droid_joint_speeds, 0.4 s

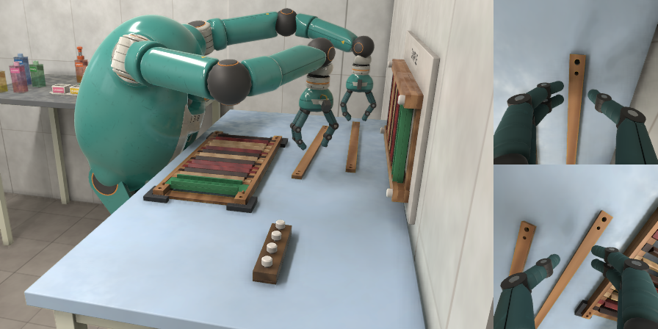R joints 94 53 -60 95 -92 98 34, 515 -140 76, -1 0 -100, -88 -47 1, 47, tips 0 -33 145, 12 31 147, -12 31 147. L joints 111 59 -100 65 -71 76 26, 620 294 46, 0 0 -100, 100 0 0, 36, tips 0 27 146, 12 -26 147, -12 -26 147. Torso joints 433. Base. Camera 621 -1337 458, -22 91 -35, 97 24 1

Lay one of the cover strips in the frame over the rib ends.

[0.25, -0.57, -0.10, -0.88, -0.14, -0.02, 0.38, 0.63, 0.000, 0.000, 0.000, 0.000, 0.000, 0.000, 0.000, 0.000, 0.000, 0.00, 0.00, 0.00, 0.00, 0.00, 0.00, 0.00, 0.71, 0.000, 0.000, 0.000, 0.000, 0.000, 0.000, 0.000, 0.000, 0.000, 0.000, 0.000, 0.000, 0.000]
